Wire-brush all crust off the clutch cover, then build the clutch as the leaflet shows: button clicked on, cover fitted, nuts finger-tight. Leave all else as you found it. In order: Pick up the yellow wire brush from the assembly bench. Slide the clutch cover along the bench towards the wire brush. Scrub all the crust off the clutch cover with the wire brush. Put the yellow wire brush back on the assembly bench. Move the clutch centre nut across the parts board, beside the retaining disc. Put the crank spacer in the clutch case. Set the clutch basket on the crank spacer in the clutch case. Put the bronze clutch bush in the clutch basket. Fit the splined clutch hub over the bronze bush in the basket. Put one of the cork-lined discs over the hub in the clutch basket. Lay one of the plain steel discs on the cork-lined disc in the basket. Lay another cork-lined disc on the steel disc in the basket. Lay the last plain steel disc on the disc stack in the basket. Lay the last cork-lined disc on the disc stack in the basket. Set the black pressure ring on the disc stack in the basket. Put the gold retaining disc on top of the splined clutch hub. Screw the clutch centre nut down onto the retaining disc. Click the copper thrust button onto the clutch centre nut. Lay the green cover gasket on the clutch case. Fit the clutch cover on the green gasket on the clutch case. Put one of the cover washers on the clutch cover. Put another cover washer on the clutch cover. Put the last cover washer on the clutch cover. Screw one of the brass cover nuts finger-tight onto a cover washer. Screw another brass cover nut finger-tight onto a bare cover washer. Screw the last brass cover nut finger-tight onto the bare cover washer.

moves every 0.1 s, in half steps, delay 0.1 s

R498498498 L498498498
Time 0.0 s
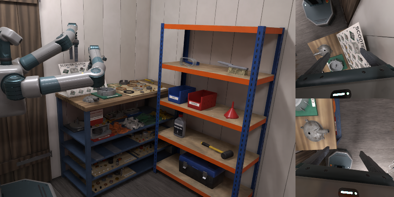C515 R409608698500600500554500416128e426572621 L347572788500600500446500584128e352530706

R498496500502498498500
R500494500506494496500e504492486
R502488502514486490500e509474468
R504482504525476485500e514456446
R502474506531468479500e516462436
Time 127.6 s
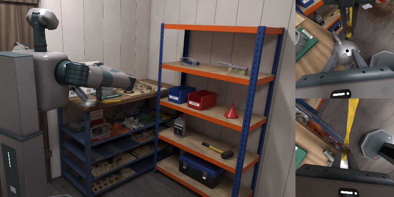C515 R414640712500600501474501404021e471583649 L388638721566575500498502400058e269548719

R506506512
hold
hold
R507506516
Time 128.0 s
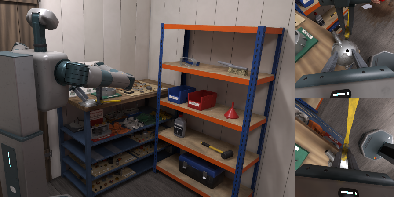C515 R414640714500600500474500404021e470583650 L388638721566575500498502400058e269548719

R511506528
R508506512
R499506484
R493506462
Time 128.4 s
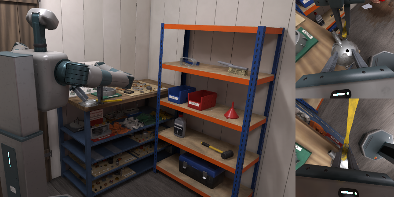C515 R415640717500600500473500404021e468582651 L388638721566575500498501400058e269548719

R491506458
R497506482
R506506512
R513506534
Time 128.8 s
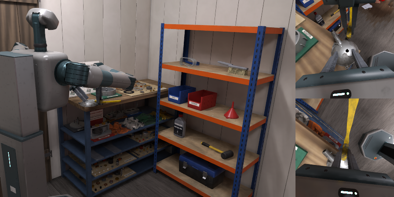C515 R414640712500600501474501404021e471583649 L388638721566575500498502400058e269548719

R515506540
R508506514
R499506484e504512494
R491506462e512520486
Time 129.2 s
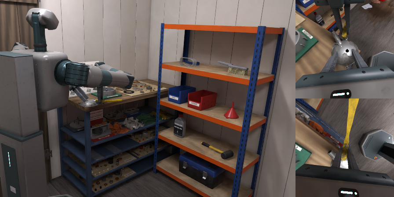C515 R415640717500600500473500404021e468582651 L388638721566575500498501400058e269548719

R491506458
R499506484
R506506514
R513506534
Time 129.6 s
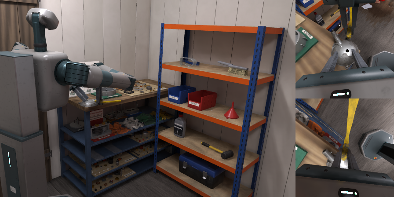C515 R414640712500600501474501404021e471584649 L388638721566575500498502400058e269548719

R513506538
R508506514
R499506484
R493506462
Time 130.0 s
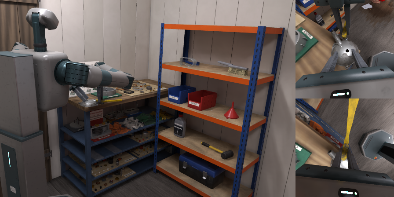C515 R415640717500600500473500404021e468582651 L388638721566575500498501400058e269548719

R491506458
R499506484
R506506512
R513506534
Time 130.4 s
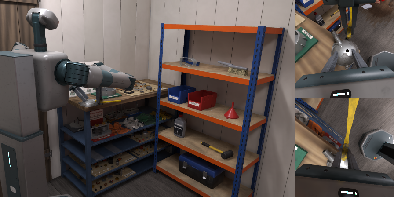C515 R414640712500600501474501404021e471584649 L388638721566575500498502400058e269548719

R513506538
R506506514
R498506486
R497506478
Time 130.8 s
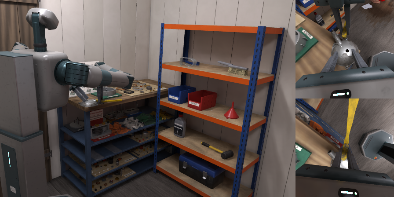C515 R415640717500600500473500404021e468582651 L388639721566575500498502400058e269548719

hold
hold
hold
R502496496 L498512496e502512502
R502486496 L496498496e492514498
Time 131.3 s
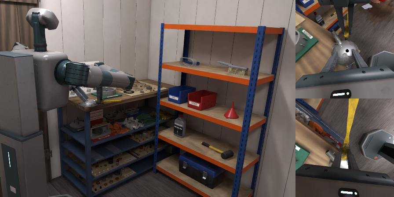C515 R414640715500600501473501404021e470583650 L388639721566575500498502400058e269548719

R500470496502502504500 L494474498502506506500e484510493
R498458494504504510500 L496454498510516506492e494494496
R498464490509506520500 L504452496524534511500
R500476486513508528500 L516470497536548515500
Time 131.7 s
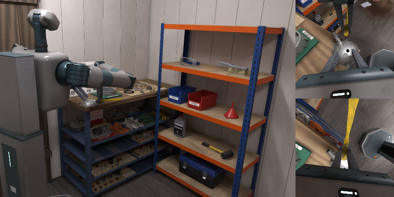C515 R414636715498600501472500404021e471582650 L387635722564577498494503400050e266549718

R502492486517512537500 L524490501543560517500
R502496488519514541500 L526500505545568519500
R500498488519514543500 L524502507545572519500e575464520
R498496486519512543500 L524502505543574519500
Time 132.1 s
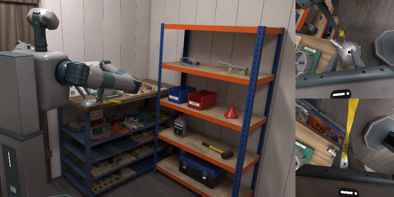C515 R415633713478597511466503406021e481588640 L390632722555584498459524412050e274543721

R499496484519512543500 L524500505541574519500
R499494484517510543500 L524500505539576519500
R500496486517510543500 L524500505537578521500e580478515
R500494488515510540500e514568426 L524502505535578521500e582478511
